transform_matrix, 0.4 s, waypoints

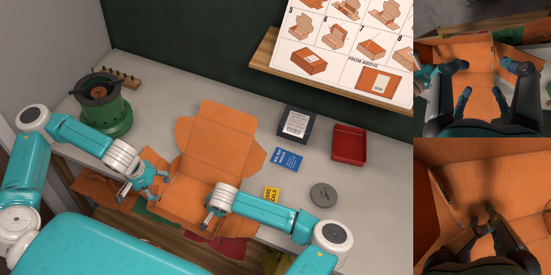R 419 -61 882, 29 21 -93, 76 55 36, 0, tips 0 22 111, 17 0 131, 0 25 130, -19 0 130. L 347 114 1019, 27 -18 -95, -53 79 -30, 71, tips 0 47 124, 38 0 123, 0 -37 123, -37 0 123. Base. Camera -75 -228 1945, 56 23 -80, 39 -92 1
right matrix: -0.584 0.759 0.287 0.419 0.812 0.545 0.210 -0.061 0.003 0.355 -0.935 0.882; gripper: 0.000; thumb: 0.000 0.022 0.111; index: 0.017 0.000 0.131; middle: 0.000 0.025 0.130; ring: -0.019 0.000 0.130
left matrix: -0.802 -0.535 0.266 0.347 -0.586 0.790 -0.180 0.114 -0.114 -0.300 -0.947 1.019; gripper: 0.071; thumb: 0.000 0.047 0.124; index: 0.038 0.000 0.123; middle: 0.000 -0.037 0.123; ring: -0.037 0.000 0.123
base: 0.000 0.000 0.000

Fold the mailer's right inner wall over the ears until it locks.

right matrix: -0.583 0.768 0.265 0.419 0.813 0.548 0.199 -0.064 0.007 0.331 -0.943 0.869; thumb: 0.000 0.023 0.110; index: 0.028 0.000 0.132; middle: 0.000 0.022 0.129; ring: -0.029 0.000 0.132
left matrix: -0.802 -0.535 0.267 0.331 -0.587 0.790 -0.178 0.094 -0.116 -0.299 -0.947 1.002; gripper: 0.044; thumb: 0.000 0.029 0.124; index: 0.027 0.000 0.123; middle: 0.000 -0.026 0.123; ring: -0.026 0.000 0.123
